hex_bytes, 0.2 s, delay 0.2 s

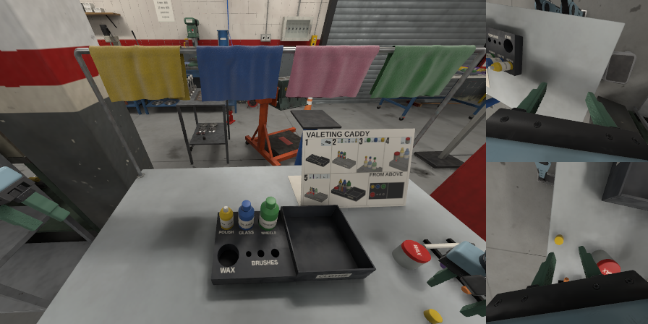R 450 443 99, 0 100 -1, -44 0 90, 44. L -426 313 200, 36 93 3, -93 36 -5, 75. Base. Camera 1336, 0 62 79, 100 0 0

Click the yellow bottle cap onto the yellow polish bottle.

8107C48387FF7FF81398A800800800800800800512800800800
